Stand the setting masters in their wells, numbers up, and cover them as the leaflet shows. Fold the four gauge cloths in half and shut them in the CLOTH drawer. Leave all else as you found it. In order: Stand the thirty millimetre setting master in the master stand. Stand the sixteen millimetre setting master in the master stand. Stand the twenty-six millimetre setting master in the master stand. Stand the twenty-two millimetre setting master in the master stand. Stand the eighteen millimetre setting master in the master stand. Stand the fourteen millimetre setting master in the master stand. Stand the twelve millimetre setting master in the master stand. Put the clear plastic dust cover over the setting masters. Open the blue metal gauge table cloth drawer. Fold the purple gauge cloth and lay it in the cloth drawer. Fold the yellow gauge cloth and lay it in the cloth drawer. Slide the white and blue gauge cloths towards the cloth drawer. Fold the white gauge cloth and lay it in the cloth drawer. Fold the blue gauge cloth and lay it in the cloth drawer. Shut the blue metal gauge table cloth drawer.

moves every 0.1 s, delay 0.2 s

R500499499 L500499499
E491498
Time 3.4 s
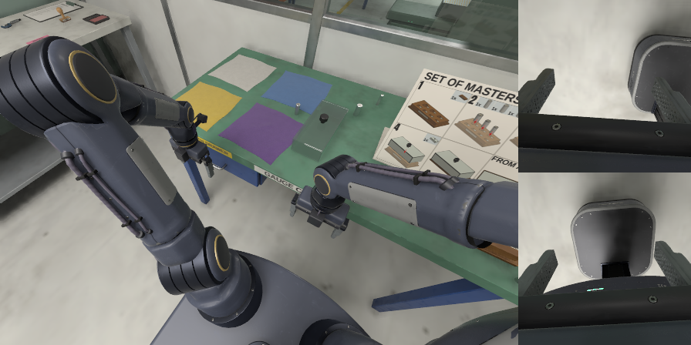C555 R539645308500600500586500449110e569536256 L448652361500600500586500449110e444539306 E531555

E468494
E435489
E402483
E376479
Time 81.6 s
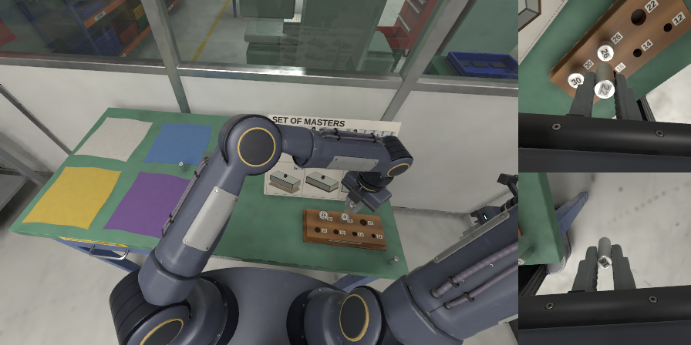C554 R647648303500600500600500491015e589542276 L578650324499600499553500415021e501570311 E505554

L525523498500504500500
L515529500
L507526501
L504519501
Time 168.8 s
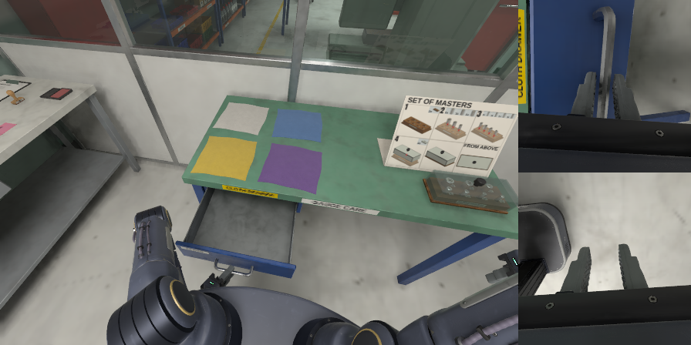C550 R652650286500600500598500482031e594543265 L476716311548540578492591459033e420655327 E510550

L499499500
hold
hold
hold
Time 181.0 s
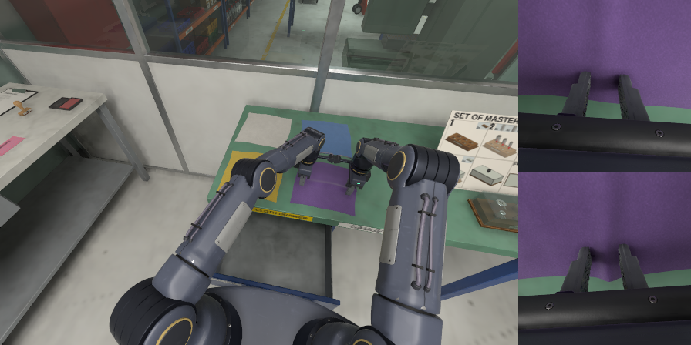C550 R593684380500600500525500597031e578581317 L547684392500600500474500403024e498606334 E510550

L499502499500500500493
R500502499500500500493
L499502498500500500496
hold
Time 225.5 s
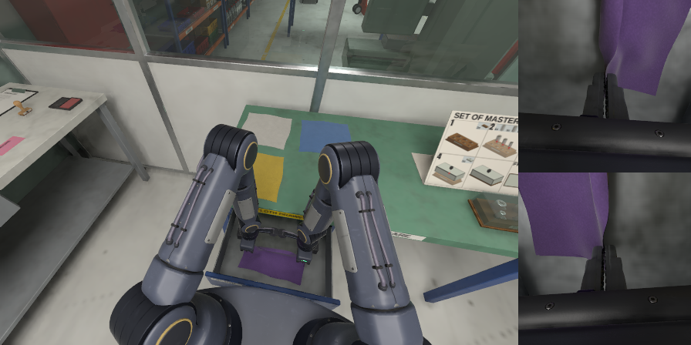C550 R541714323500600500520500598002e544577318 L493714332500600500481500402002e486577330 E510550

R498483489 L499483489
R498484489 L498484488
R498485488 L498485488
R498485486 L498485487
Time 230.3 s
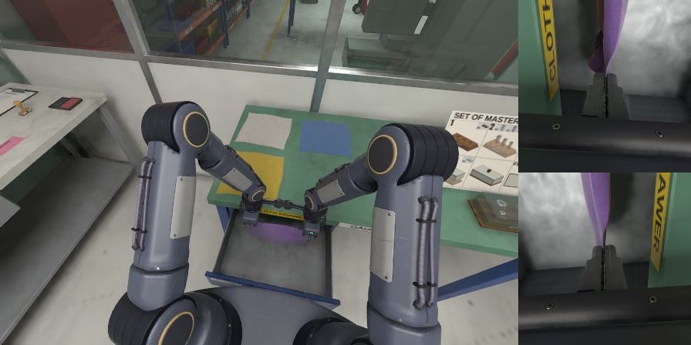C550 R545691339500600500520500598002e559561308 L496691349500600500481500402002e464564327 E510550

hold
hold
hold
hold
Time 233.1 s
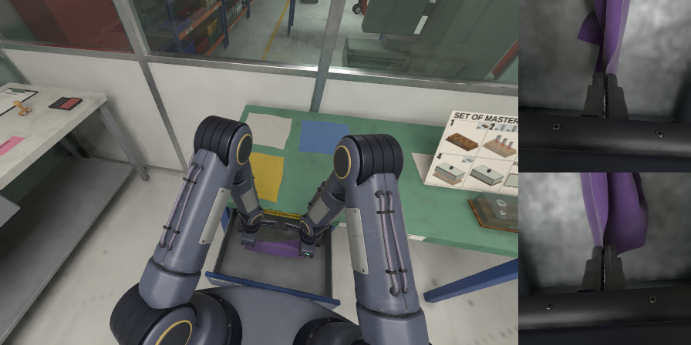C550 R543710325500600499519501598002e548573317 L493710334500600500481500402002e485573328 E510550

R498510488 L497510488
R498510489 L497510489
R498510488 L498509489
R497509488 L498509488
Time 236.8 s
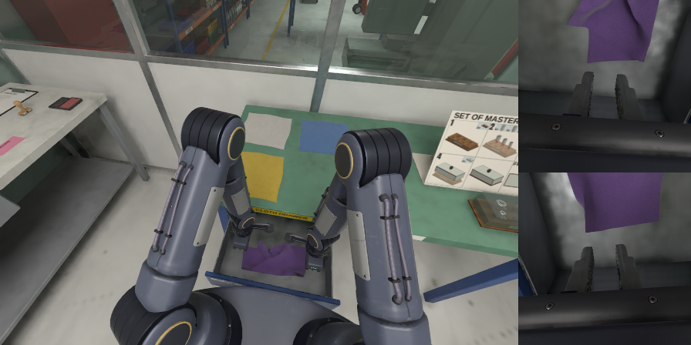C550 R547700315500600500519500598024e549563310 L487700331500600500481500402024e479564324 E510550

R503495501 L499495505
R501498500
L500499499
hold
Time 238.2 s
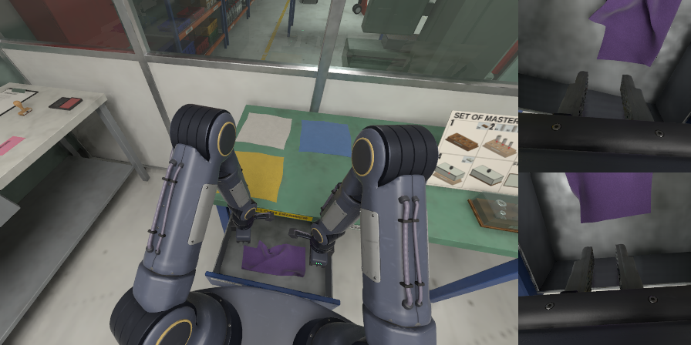C550 R549697315501600499519500598024e552561308 L489699335500600500504500400036e479564324 E510550

L504504500500485500500
L504504500500485500500
L504503501500486500500
L505504501500486500500
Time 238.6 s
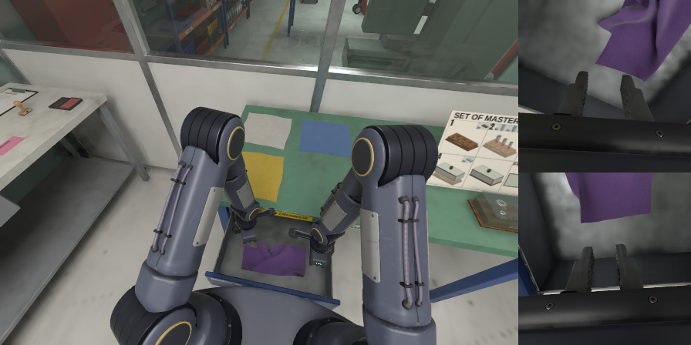C550 R549697315501600499519500598024e552561308 L491701335499600500527500404036e482566324 E510550

L505504500500486500500
L504504500500485500500
L504503501500485499500
L504503501500486499500
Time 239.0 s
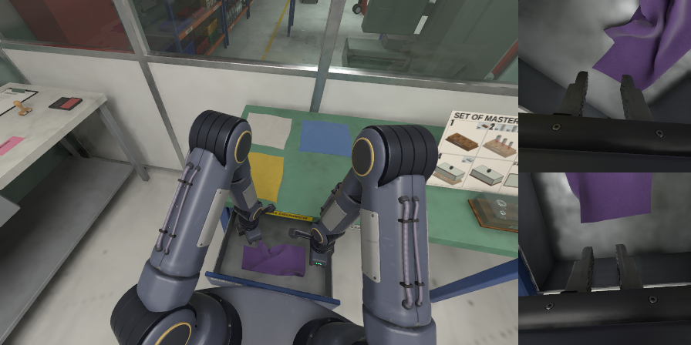C550 R549697315501600499519500598024e552561308 L493703336499600500550500413036e485568324 E510550

L505504501500486500500
L505504500500486500500
L504504500501485500500
L504504501501485500500
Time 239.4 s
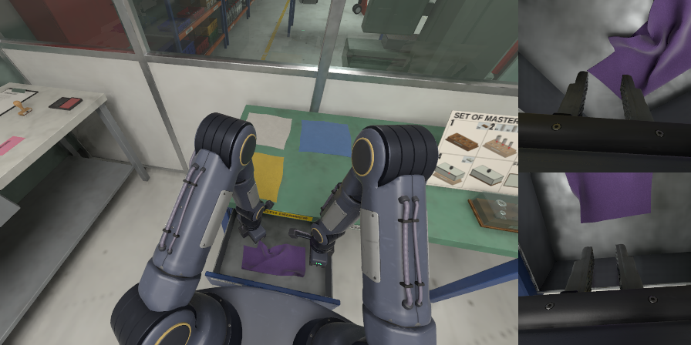C550 R549697315501600499519500598024e552561308 L495705337500600499567500426036e487569324 E510550

L505503501500486500500
L504503501500486500500
L504504501500485500500
L505504501500485500500
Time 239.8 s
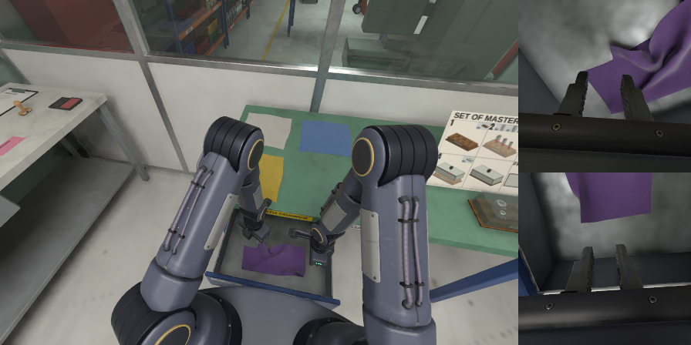C550 R549697315501600499519500598024e552561308 L497707337500600500582500442036e491571324 E510550

L504503500500485500500
L504503500500486500500e509505498
L504504501500486500500e509505498
L505504501500486500500e507505499
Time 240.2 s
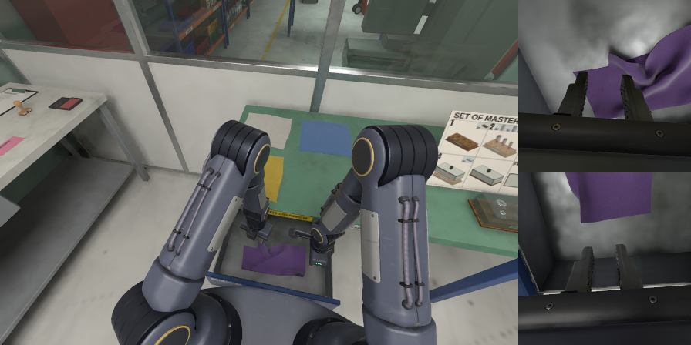C550 R549697315501600499519500598024e552561308 L499709338500600500593500462036e494573323 E510550

L504504500500485500500e507505499
L504504501501485499500e507505499
L505507501501486499500e507508500
L505511500500486500500e508512502
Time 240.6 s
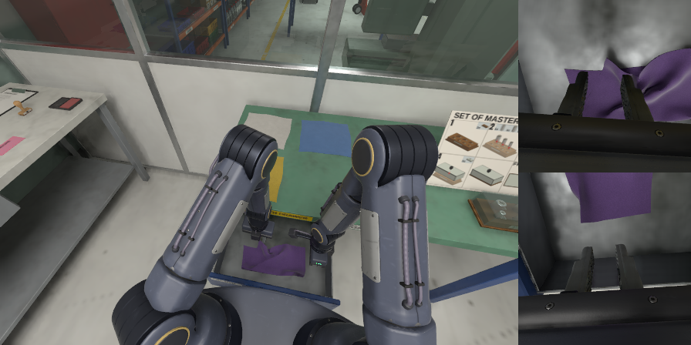C550 R549697315501600499519500598024e552561309 L501710338500600500598500481036e497575323 E510550

L504515499500487500500
L504517499500488500500
L503515499500491500500
L503511498500493500500
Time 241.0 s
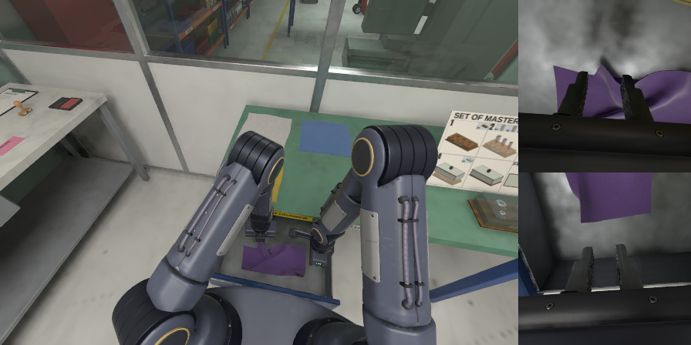C550 R549698315501600499519500598024e551561309 L503716339500600500600500501036e501582324 E510550

L501505498
hold
hold
L499502500
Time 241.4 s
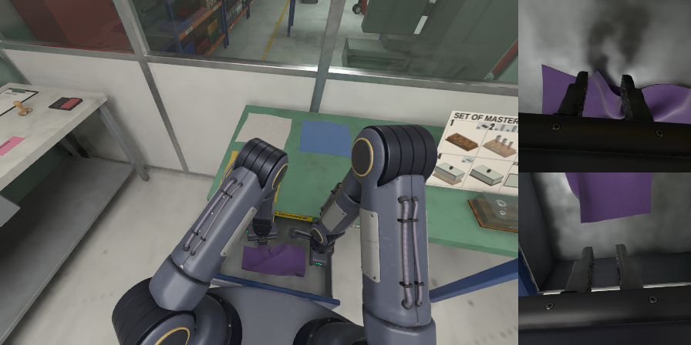C550 R549698315501600499519500598024e551561309 L504720338500600500600500509036e502584324 E510550

L499505500
L499508500
L499510501
L499508500
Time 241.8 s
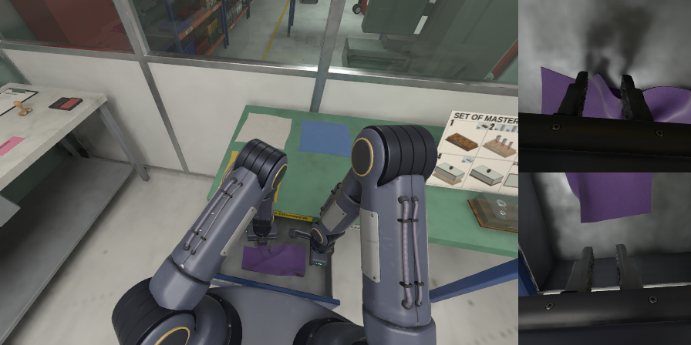C550 R549698315501600499519500598024e551561309 L504722339500600500600500509036e502586326 E510550

L499505499
L500502500
hold
hold
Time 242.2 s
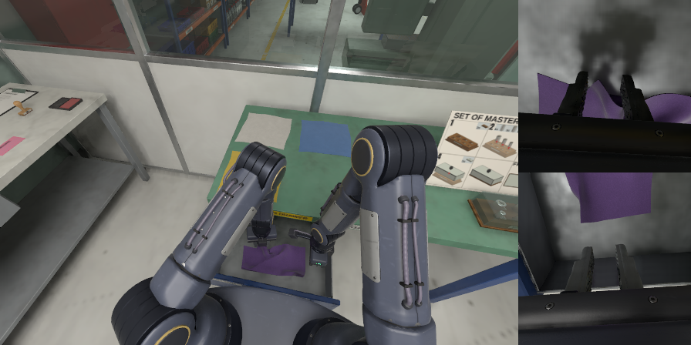C550 R549698315501600499519500598024e551561309 L504725339500600500600500509036e502589327 E510550

hold
hold
L500500499
L500501499
L500502499
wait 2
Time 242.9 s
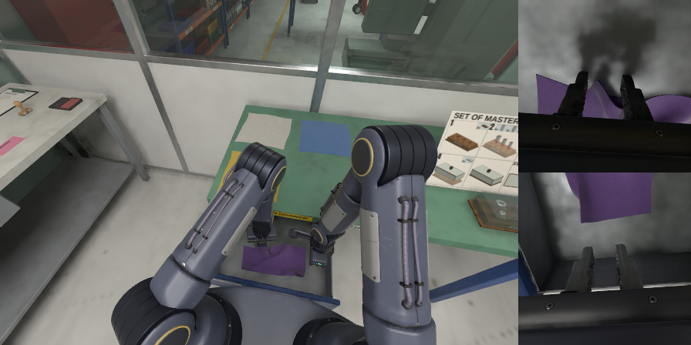C550 R549698316501600499519500598024e552561309 L504725339500600500600500509036e502589327 E510550

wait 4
L499502499500501500493
L499501499
hold
L500501499500500500504
L500501499500500500504
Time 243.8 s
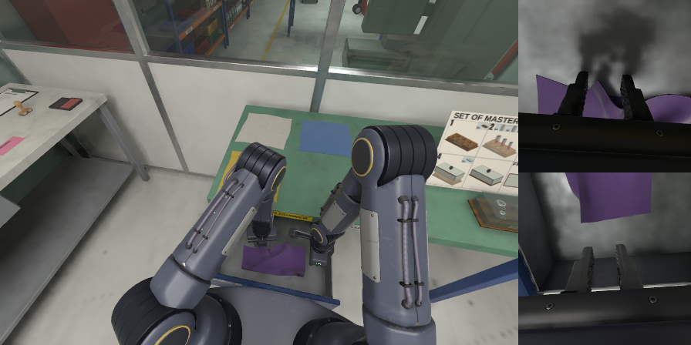C550 R549698316501600499519500598024e552561309 L504725339500600500600500508029e502589327 E510550

L500501500500500500504
hold
hold
L500501499500500500493
hold
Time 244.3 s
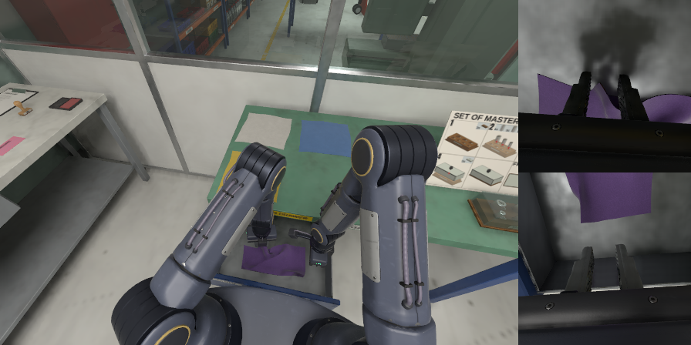C550 R549698316501600499519500598024e552561309 L504725339500600500600500509023e502589327 E510550

L499501499500500500493
hold
L500501499500500500497
hold
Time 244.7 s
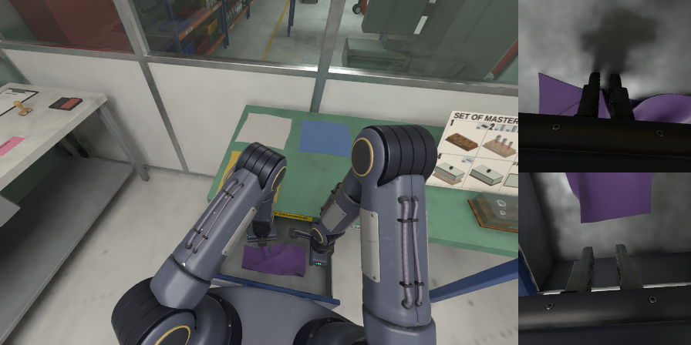C550 R549698316501600499519500598024e552561309 L504725339500600500600500509009e502589327 E510550

L500501499500500500497
hold
hold
hold
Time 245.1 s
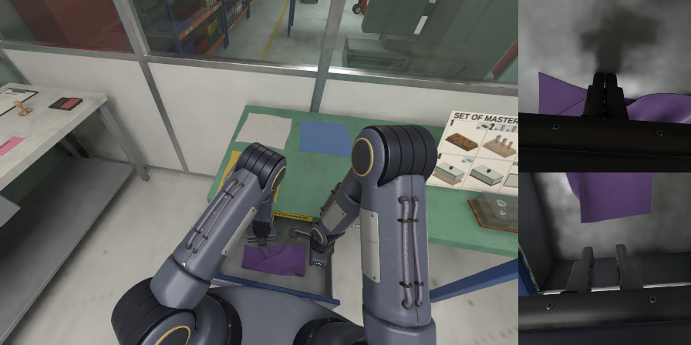C550 R549698316501600499519500598024e551561309 L504725339500600500600500509002e502589327 E510550

hold
L499501499500500500504
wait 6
L498500500500498500490
L496498501500497500500
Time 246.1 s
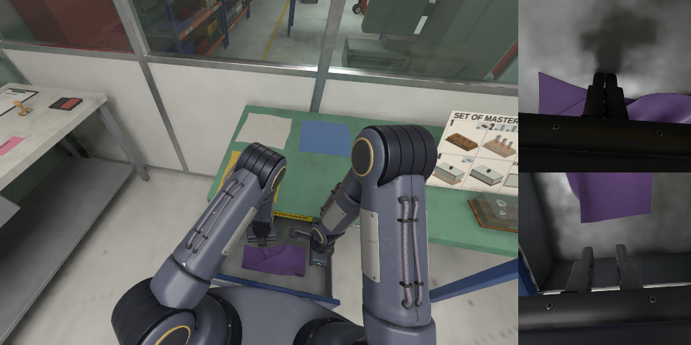C550 R549698316501600499519500598024e551561309 L504725339500600500600500509002e502589327 E510550

L494495501500496500500
L494493501500495500500
L494493502500495500500
L493494502500495500500
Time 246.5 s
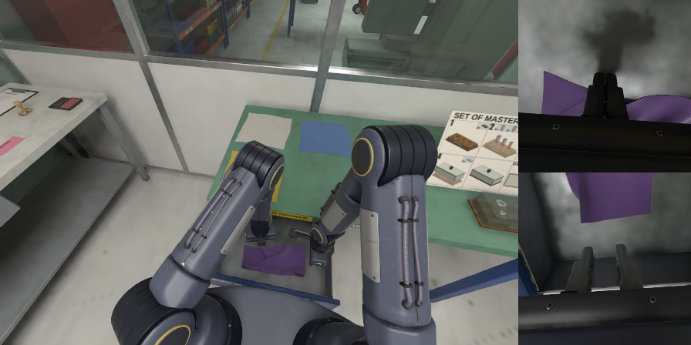C550 R549697315501600499519500598024e552561309 L502724340500600500599500514002e500588327 E510550

L493495502500494500500
L493496501501494500500
L492497501501494500500
L491498502500495500500
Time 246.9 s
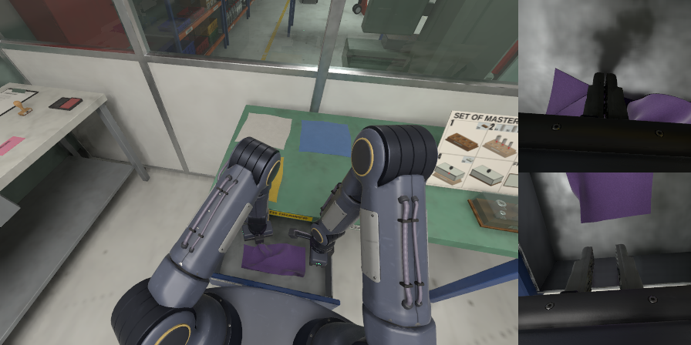C550 R549697315501600499519500598024e552561309 L499722341500600500597500522002e498586328 E510550

L491498502500495500500
L492498501500494500500
L492499501500494500500
L492499501500495500500
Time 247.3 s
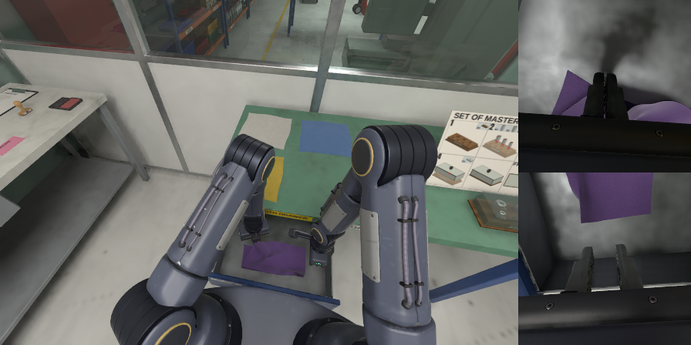C550 R549698315501600499519500598024e552561309 L495721342500600500595500531002e495585329 E510550

L491499502500495500500
L492499502500495500500
L493499501500495500500
L493499501500495500500
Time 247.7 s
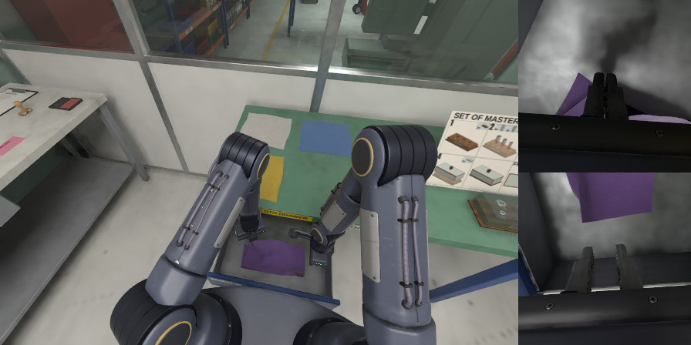C550 R549698315501600499519500598024e552561309 L492721343500600500593500537002e493585331 E510550

L494499501500496500500
L496499500
L498499499500499500500
hold
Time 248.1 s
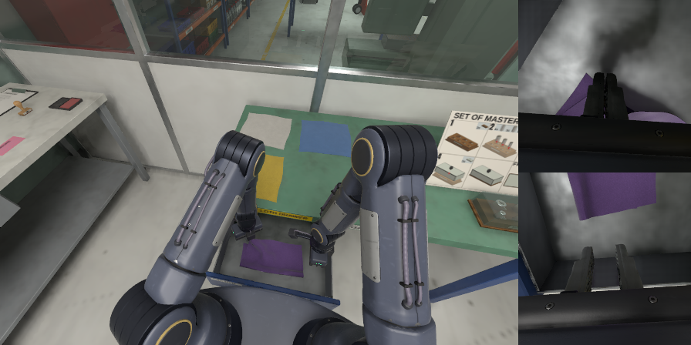C550 R549698315501600499519500598024e552561309 L489721343500600500591500542002e491585332 E510550

hold
hold
R499500501500503500512
R498502503500507500500 L501500500
R497504504500510500500
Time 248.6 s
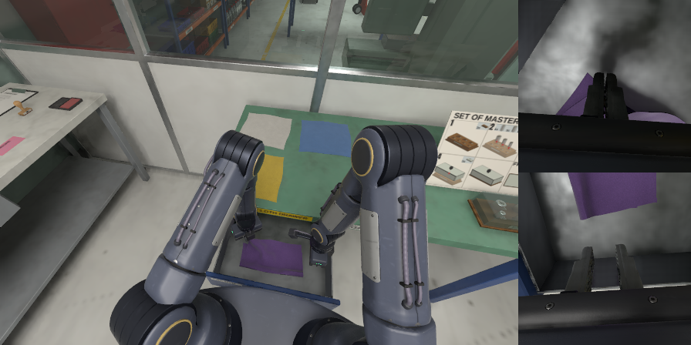C550 R548698316501600499522500598026e552561309 L489721343500600500590500543002e491585332 E510550

R496504505501512500500 L501500499
R496504506501514500500
R496505506500514500500 L501499499
R496505506500514500500 L501499499
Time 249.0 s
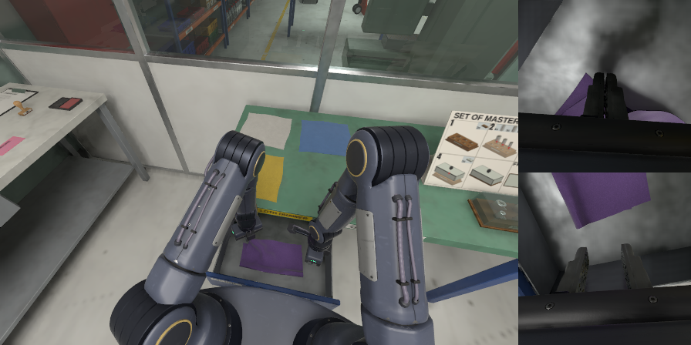C550 R547700319501600500540500592036e550563310 L490721343500600500590500543002e491585331 E510550

R496504506500514500500
R496504505500514500500 L501500499
R496505506500514501500
R497505506501514500500 L501500499
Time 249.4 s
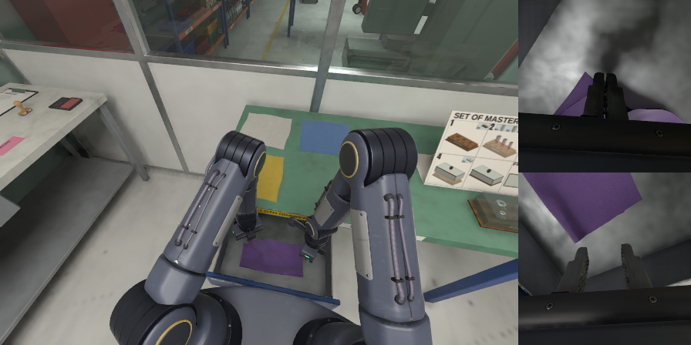C550 R545702321500600499556500583036e548565312 L490721343500600500590500543002e492585331 E510550

R497505506501513500500 L501500499
R496504506500513500500 L501499499
R496504506500514500500 L501499499
R496505506500514500500 L501500499
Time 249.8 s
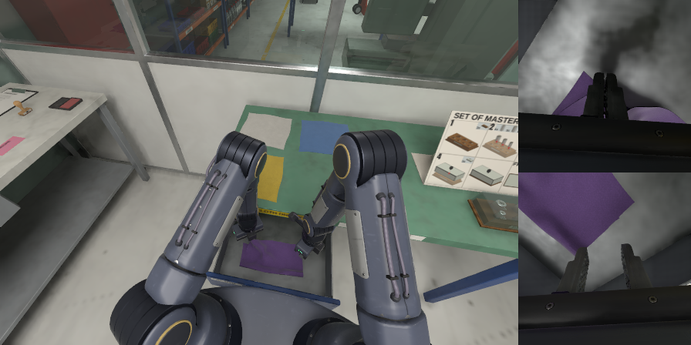C550 R544704324500600500574500567036e546568313 L491721343500600500590500543002e492585331 E510550

R496505506500514500500 L501500499
R496505506501514500500
R496504505501514500500
R496505505500514500500 L501500499
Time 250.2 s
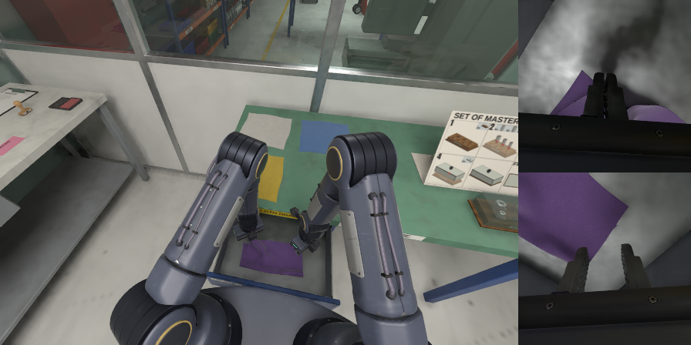C550 R542707327500600500585500552036e544570315 L491721343500600500590500543002e492585331 E510550

R496505506500514500500
R497507506500513501500 L501500499
R497508506500514501500 L501499499
R498509505500514500500
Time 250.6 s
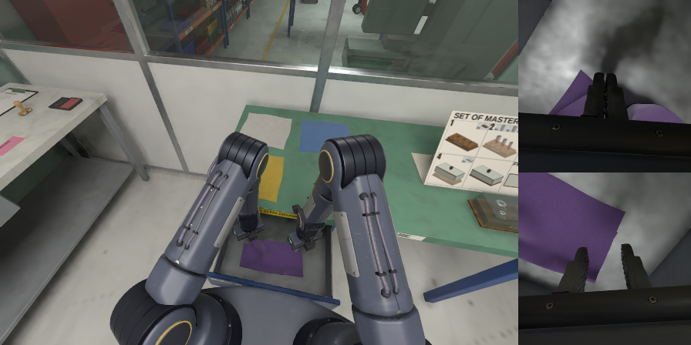C550 R541710330499600500595500531036e542573316 L492721343500600500590500543002e493585331 E510550

R498509505500513500500 L501500499
R498510505501514500500 L501500499
R498511505501514500500
R498510505500514500500 L501499499
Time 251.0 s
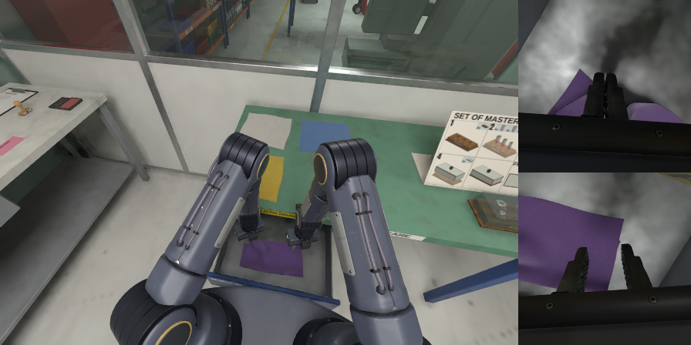C550 R540714332500600500599500513036e540578318 L492722343500600500590500543002e493585330 E510550

R498510505500514500500 L501500499
R498509505500513500500 L501500499
R498508504500511500500
R499506503500508500500 L501499499
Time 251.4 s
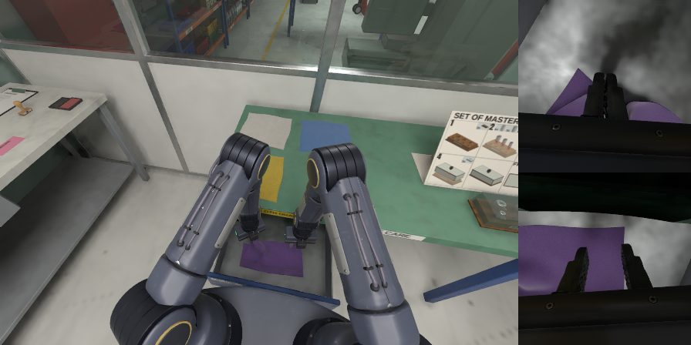C550 R539719335500600500600500490036e538583320 L493722343500600500590500543002e494586330 E510550

R499504502500506500500
hold
hold
R500500499
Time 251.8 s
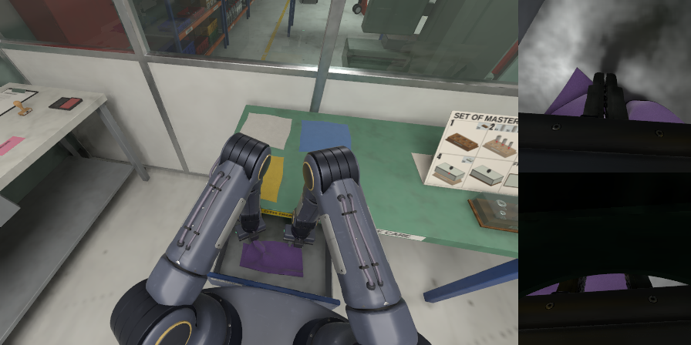C550 R538720336500600500599500483036e537585321 L493722343500600500590500543002e494585330 E510550

hold
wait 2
R500502499500501500500
R500504499
R500507499
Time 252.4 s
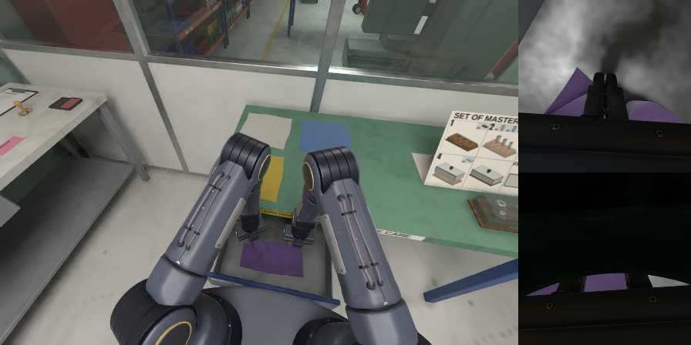C550 R539721336500600500598500483036e537585321 L493722343500600500590500543002e494585330 E510550

R500508499
R500507499
R500504499
R500502499
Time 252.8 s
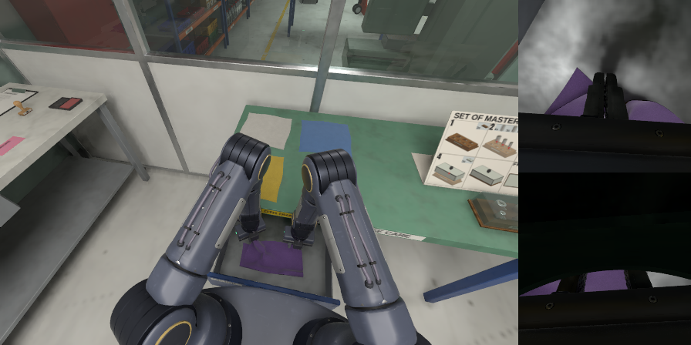C550 R538724336500600500598500482036e537588322 L493722343500600500590500543002e494585330 E510550

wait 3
R500501499
R500502499
R500503499
hold
hold
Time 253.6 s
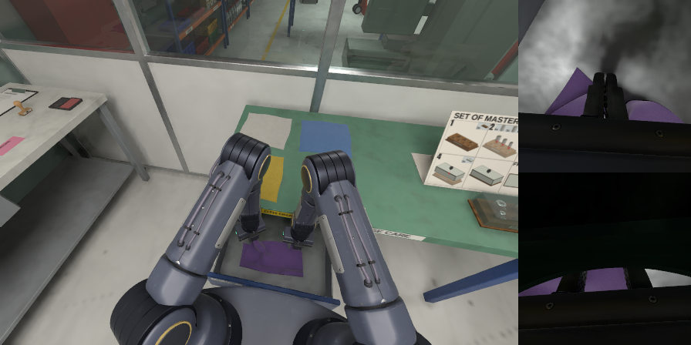C550 R538725336500600500598500482036e537589322 L493722343500600500590500543002e494586330 E510550

hold
hold
R500502499
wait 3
R500502499501500500493
hold
hold
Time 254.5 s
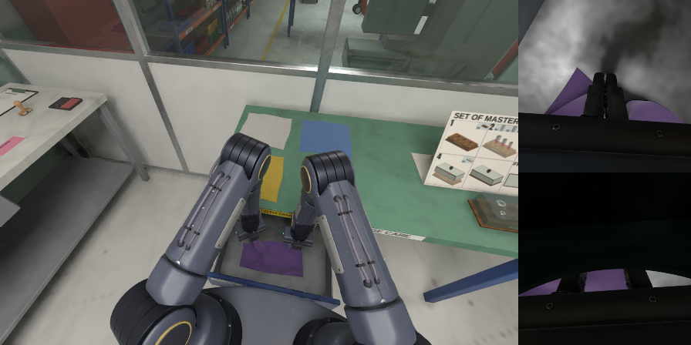C550 R538725336500600500598500482036e536589322 L493722343500600500590500543002e494586330 E510550

R500503499
R500503499500500501493
hold
R500502499500500500493
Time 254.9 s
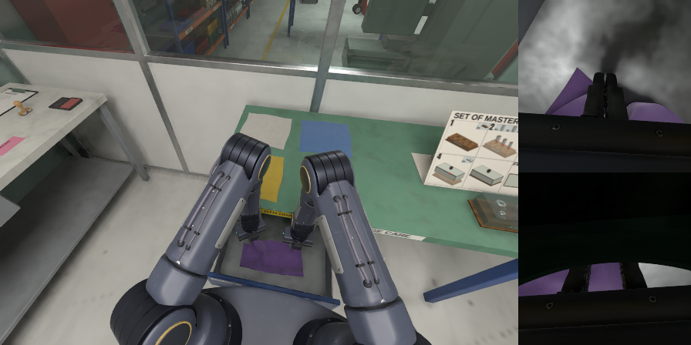C550 R539725336500600500598500482023e537589322 L493722343500600500590500543002e494586330 E510550

hold
R500502499500500500494
hold
R500503499500500500497
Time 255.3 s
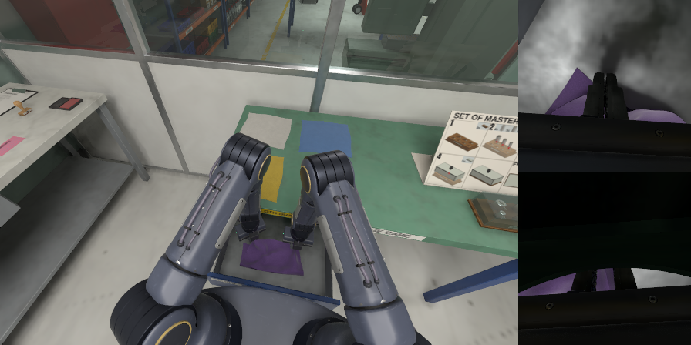C550 R539725336500600500598500483010e536589322 L493722343500600500590500543002e494586330 E510550

hold
R500502499501500501497
hold
R500503499500500500500
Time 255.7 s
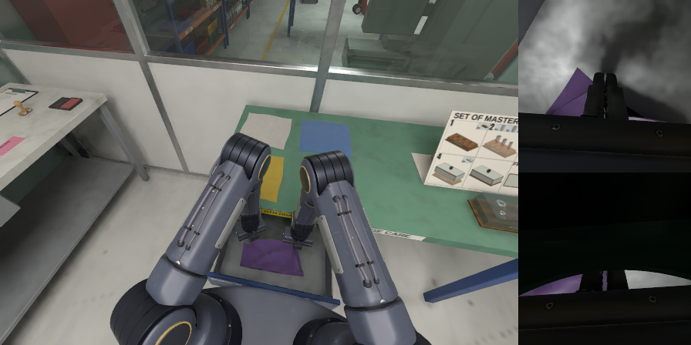C550 R539725336500600500598500483003e537589322 L493722343500600500590500543002e494586330 E510550

hold
hold
R500502499500500500504
hold
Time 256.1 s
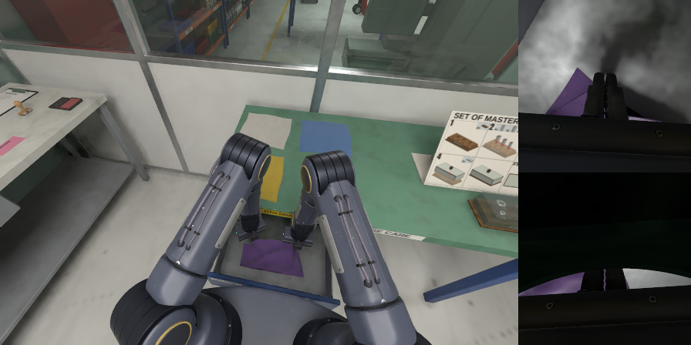C550 R539725336500600500598500483003e537589322 L493722343500600500590500543002e494586330 E510550

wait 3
R500498497500502500490 L499496497501501500500
R499492495500504500500 L497491495501502500500
R498486493501505500500 L496486493500504500500
R497481492501506500500 L495484491500505500500
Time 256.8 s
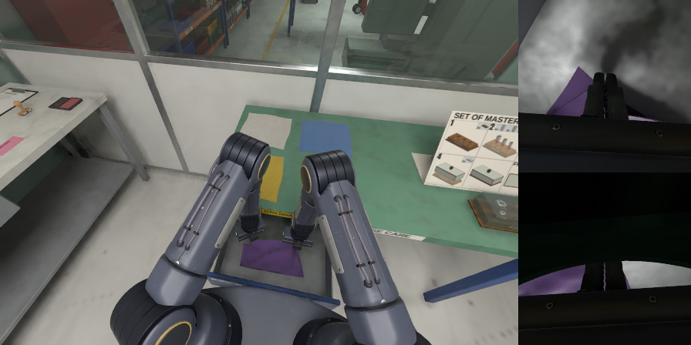C550 R538723335500600500598500480002e536588321 L492720341500600501591500541002e493584330 E510550

R496480490500507500500 L494483489500504500500
R497481489500507500500 L494484488500503500500
R497482488500505500500 L495484487500502500500
R497483487 L496485486
